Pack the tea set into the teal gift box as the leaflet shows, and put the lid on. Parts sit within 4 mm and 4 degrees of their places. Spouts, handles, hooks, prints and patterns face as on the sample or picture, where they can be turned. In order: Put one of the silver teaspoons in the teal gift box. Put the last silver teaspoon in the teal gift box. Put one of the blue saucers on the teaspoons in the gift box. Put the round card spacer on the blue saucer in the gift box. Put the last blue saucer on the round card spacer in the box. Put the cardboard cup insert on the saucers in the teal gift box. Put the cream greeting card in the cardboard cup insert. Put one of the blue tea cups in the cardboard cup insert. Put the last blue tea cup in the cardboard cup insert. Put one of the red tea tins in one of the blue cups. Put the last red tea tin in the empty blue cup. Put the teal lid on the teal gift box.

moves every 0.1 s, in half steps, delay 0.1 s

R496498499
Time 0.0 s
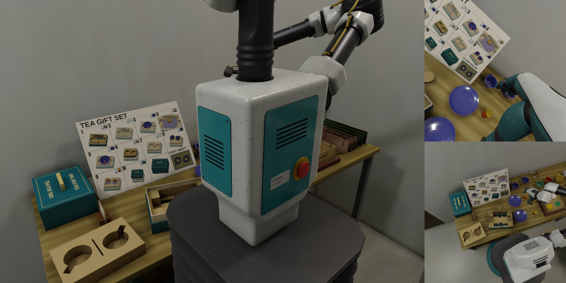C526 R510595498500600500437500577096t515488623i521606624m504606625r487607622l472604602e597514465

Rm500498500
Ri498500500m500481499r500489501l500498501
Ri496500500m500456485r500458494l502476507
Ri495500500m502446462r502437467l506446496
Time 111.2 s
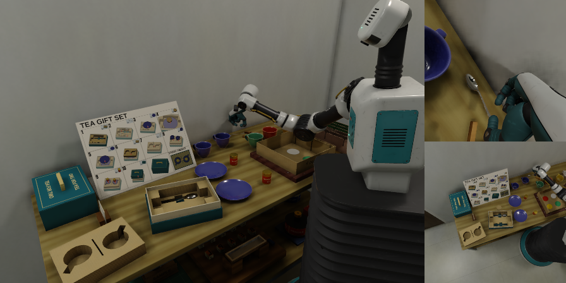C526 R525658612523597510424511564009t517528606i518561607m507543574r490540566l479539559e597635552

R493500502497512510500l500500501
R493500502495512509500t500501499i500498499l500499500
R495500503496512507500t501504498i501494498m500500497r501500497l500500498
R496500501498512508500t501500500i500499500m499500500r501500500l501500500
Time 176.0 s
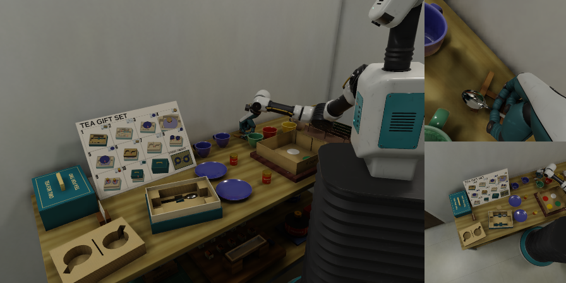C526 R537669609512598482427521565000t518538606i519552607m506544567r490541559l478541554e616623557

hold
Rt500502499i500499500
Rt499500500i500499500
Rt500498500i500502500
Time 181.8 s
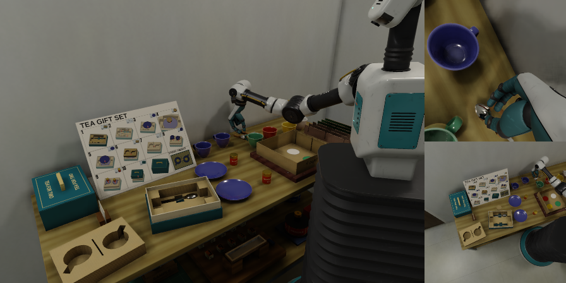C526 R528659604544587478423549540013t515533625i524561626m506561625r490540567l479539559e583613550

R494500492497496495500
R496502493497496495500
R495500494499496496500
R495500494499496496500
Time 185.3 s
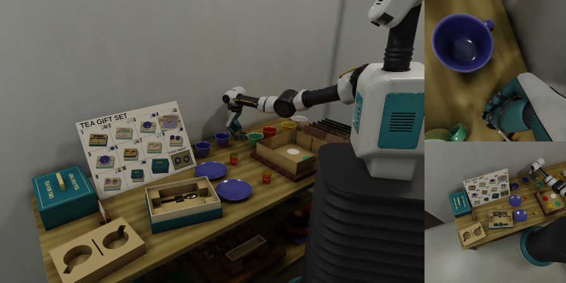C526 R527667601553582477425557532000t515539625i524552626m506553626r490540566l479539559e573604547

Ri497492496m500494496r500500497l501500497
Ri498490496m499492496r500500497
Rt502517494r500500497l501501498
R503490497r500500497l500500498
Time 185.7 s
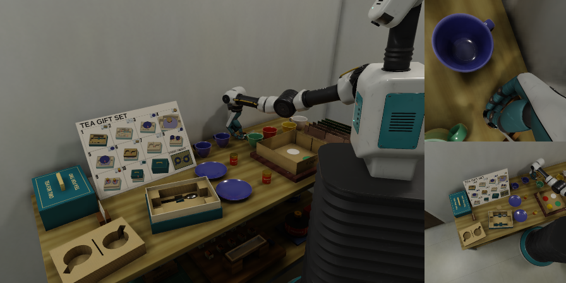C526 R527667601553582477425557532000t515542624i524553626m507554625r490540563l479539556e573604547

R503478497
R504466495t503517493r500500497l500500498
R504456495
R506450495
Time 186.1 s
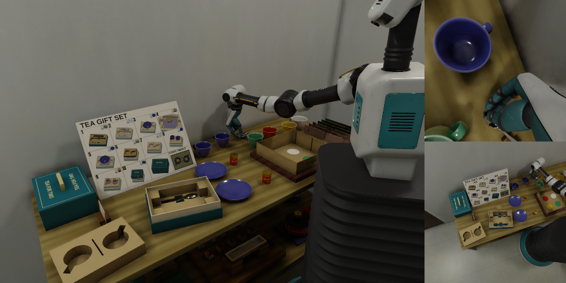C526 R527663602552582477425557532000t514541624i525552625m506554625r490540559l479539554e574605548

R507442498500504500500r500501498l500501498
R512446503499512502500
R520454510499524502500
R527460514499532504500r499502499l500501499
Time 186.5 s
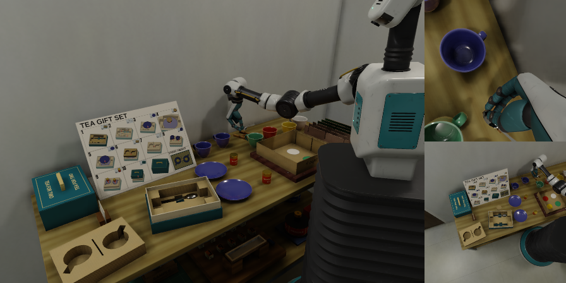C526 R527654602551582476425557535000t515541624i525552625m506554625r490541557l478541551e576606549

R529464515499536504500
R530464517499536504500
R530468517499534504500
R525474514499526502500
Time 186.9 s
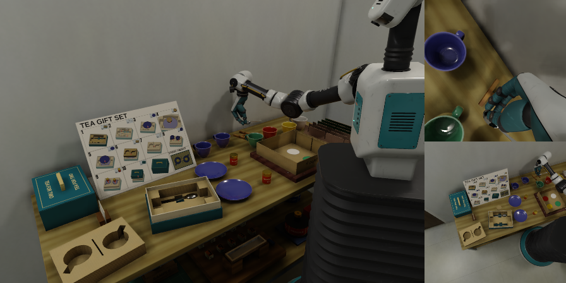C526 R532647605542583464434555551000t515541624i525552625m506554625r490542556l478542551e583607554

R513486504499514502500
hold
hold
hold
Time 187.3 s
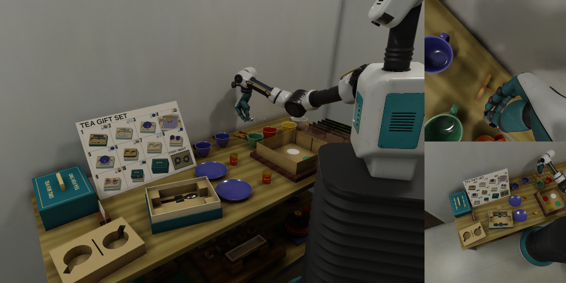C526 R535644607536584459440554559000t515541624i525552625m506554625r490542556l478542551e587608557

hold
hold
R502496499
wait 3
R501492496t504517493r500501500
R503480497e494478498
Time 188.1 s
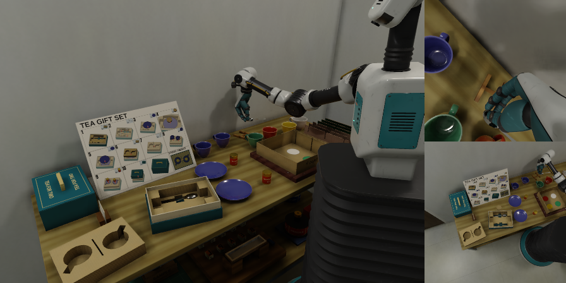C526 R535644607536584459440554559000t515541624i525552625m506554625r490542556l478542551e587608557

R503464497e495458496
R502446499e495440496
R503442497e493438496
R501442496e493440496
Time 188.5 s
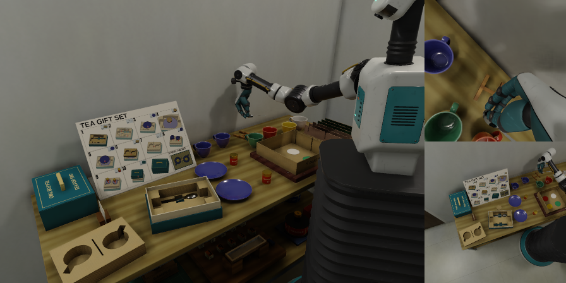C526 R535638607536584459440554559000t515541624i525552625m506554625r490543556l478542551e586601556

R501448496e495444496
R501456496i496490496e497446497
R503456497e497446497
R503452497e497444497
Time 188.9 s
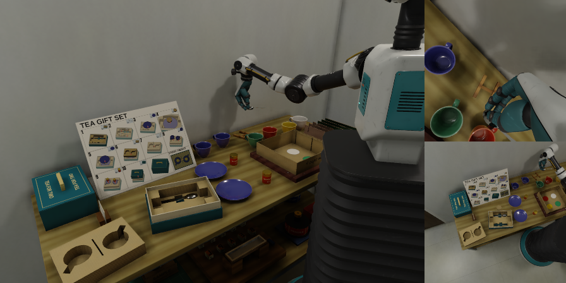C526 R535627607536584459440554559000t515541624i524552626m506554625r490543556l478542551e585590555

R503452497e496444499
R503454497e496446499
R503460497e497448497
R501472496e497458497
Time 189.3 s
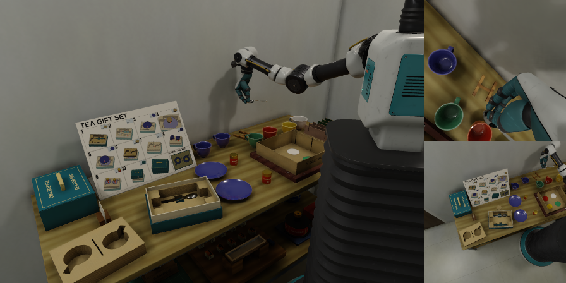C526 R535618607536584459440554559000t515541624i523553626m506553625r490543556l478542551e585579555

hold
hold
hold
hold
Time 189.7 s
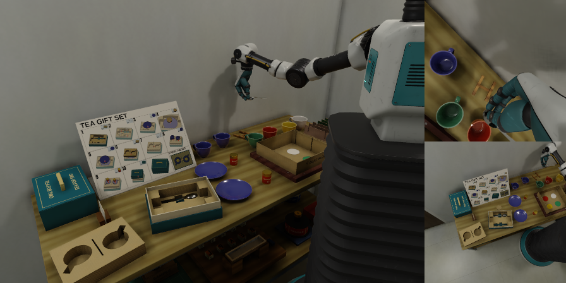C526 R535616607536584459440554559000t515541624i523553626m506553625r490543556l478542551e585574554

hold
hold
B500502505
B498505517
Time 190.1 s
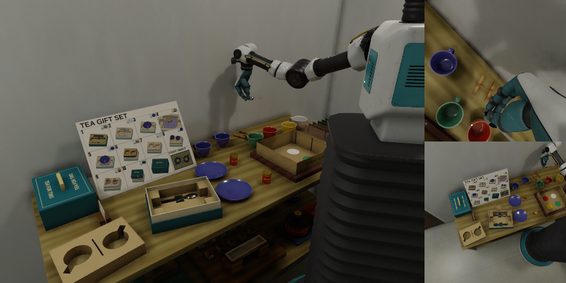C526 R535616607536584459440554559000t515541624i523553626m506553625r490543556l478542551e585575554

B496510532
B495514545
B494518556
B493520566
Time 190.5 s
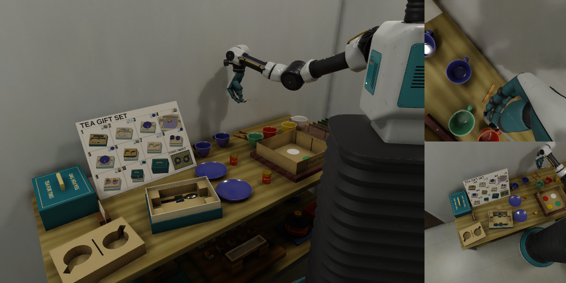C526 R522616596539584462435555553000t515541624i523553626m506553625r490543556l478542551e577575547

B492522571
B491523573
B491522571
B492520567
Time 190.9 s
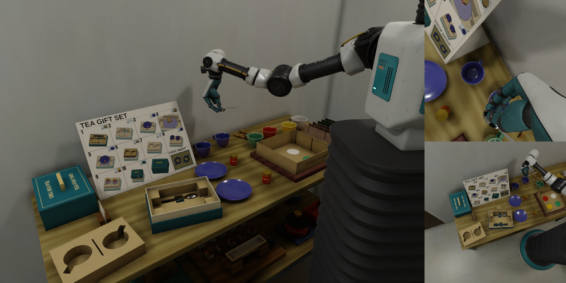C526 R496616562546584471426555539000t515541624i523553626m506553625r490543556l478542551e559575526

R506496500 B493518559
B495515548
B496511535
B498506520
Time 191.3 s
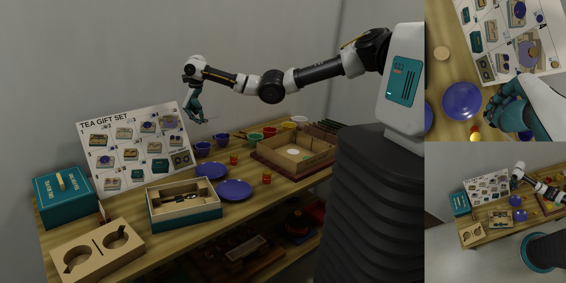C526 R479615529551584480420554525000t515541624i523553626m506553625r490543556l478542551e548575505

B500503509
B501503511
B501507524
B502513540
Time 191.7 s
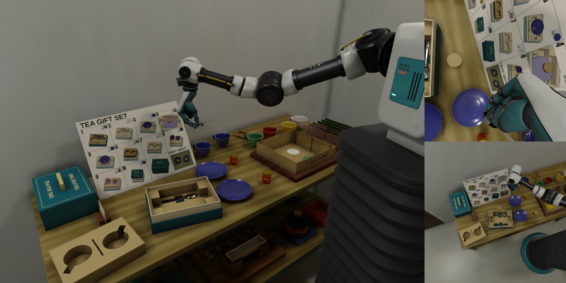C526 R476616520552584482419554521000t515541624i523553626m506553625r490543556l478542551e545575499

B503518553
B503520562
B503522568
B504524573
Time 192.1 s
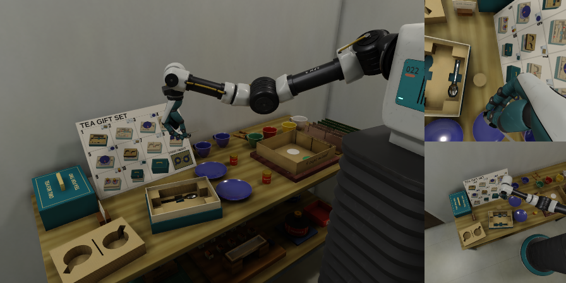C526 R464615489554584490417554509000t515541624i523553626m506553625r490543556l478542551e537575479

B504524573
B503522570
B502520563
B502517553
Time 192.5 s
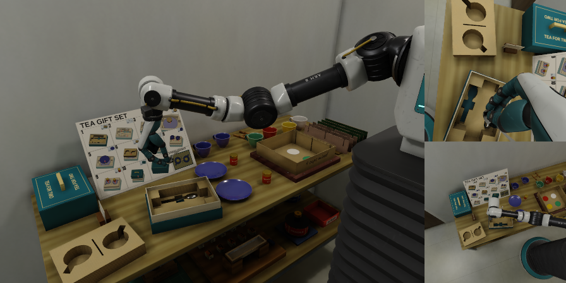C526 R456616442555584502417555491000t515541624i523553626m506553625r490543556l478542551e529575448

B502513541
B502509528
B501504513
hold
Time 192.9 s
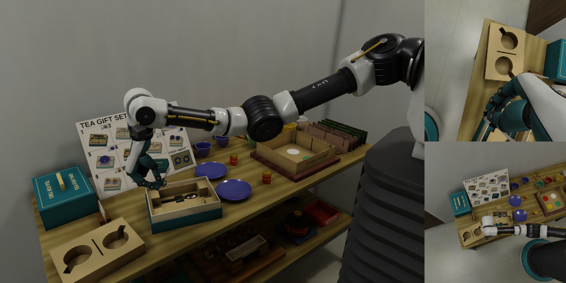C526 R457615414554584509418554480000t515541624i523553626m506553625r490543556l478542551e528575429

hold
hold
hold
hold
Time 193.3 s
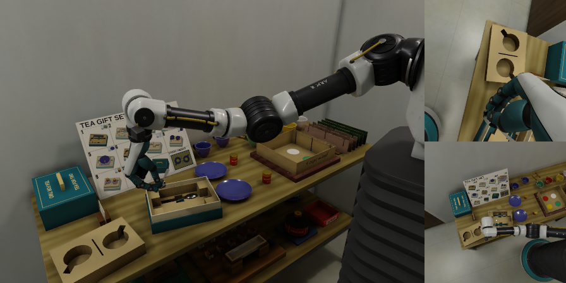C526 R457616414554584509419554480000t515541624i523553626m506553625r490543556l478542551e528575428

R506502514499514502500
R505512533498530501500t503517494m500493497
R503520547495538503500
R504524543495538503500
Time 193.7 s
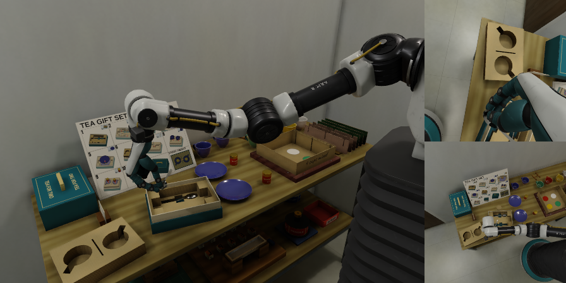C526 R457617416554584503417554488000t515541624i523553626m506554625r490543556l478542551e529577432

R505526539497538503500
R506526535497536503500
R506526535497536503500
R506528535497538503500
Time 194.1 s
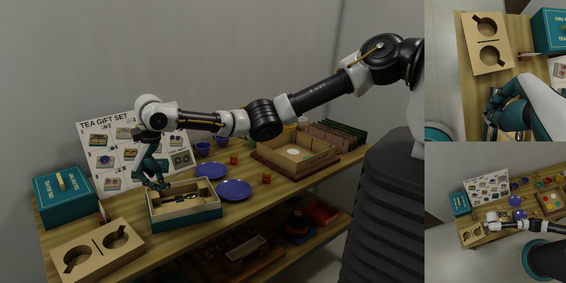C526 R457623423551585487415552508000t515541625i523552626m507554625r490543556l478542551e532582444

R506528537499538504500
R506528537499536504500t503517493i499491496m499492496
R506528537497536503500
R506528535496538505500
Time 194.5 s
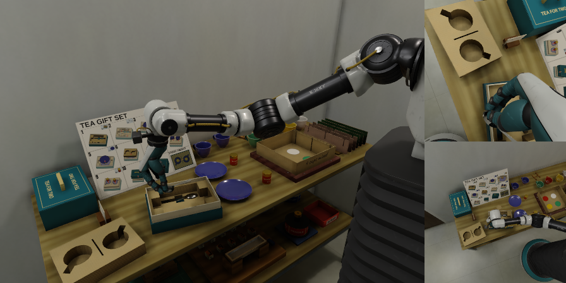C526 R458630430544586473419550530000t515541625i523552625m507554625r490543556l478542551e536584454

R506528535498538506500
R507530533499538504500
R507530533499538504500
R508532531499536504500
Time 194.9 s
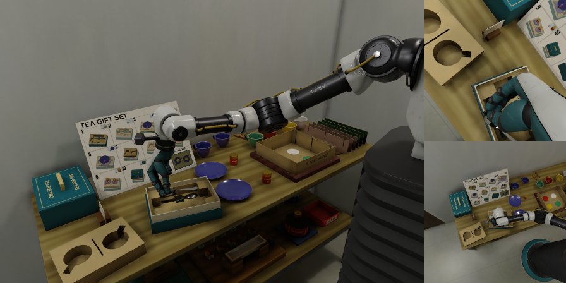C526 R458636437532587462428549549000t515541624i525552625m506554625r490543556l478542551e540585464

R508532529501536504500
R507530525501534504500
R504520516501522504500
R503506505499510502500
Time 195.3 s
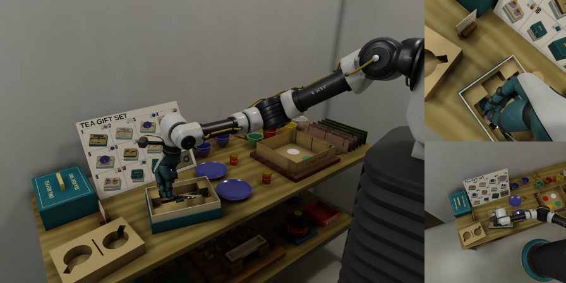C526 R458644443519587455441547566000t515541624i525552625m506554625r490543556l478542551e544586469

hold
hold
hold
hold
hold
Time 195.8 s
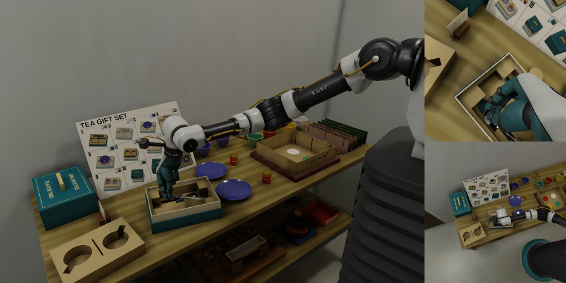C526 R458645443516587454444547568000t515541624i525552625m506554625r490543556l478542551e545587470

R502496499
hold
Rt504517493i497492497
R502496499
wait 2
R499522502506502493500
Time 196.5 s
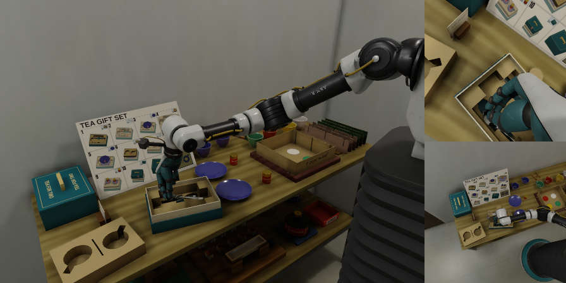C526 R458645443516587454444547568000t515542624i524553626m506554625r490543556l478542551e545587469

R496548501510504486500
R497560495510502486500
R500556494507502490500
R503548497
